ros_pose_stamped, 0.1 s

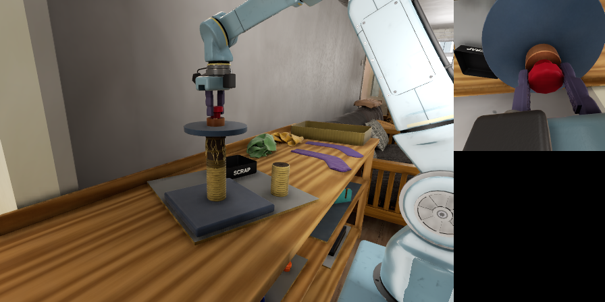R 560 -50 291, -1 0 -100, -9 100 0, 38. Camera 127 489 361, 58 -77 -26, -80 -60 0
pose: {position: {x: 0.5604, y: -0.0495, z: 0.2908}, orientation: {x: 0.045, y: -0.999, z: -0.001, w: 0.003}}
gripper: {position: 0.0382}

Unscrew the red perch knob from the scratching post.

pose: {position: {x: 0.5691, y: -0.0474, z: 0.2908}, orientation: {x: 0.269, y: -0.963, z: 0.000, w: 0.003}}
gripper: {position: 0.0286}
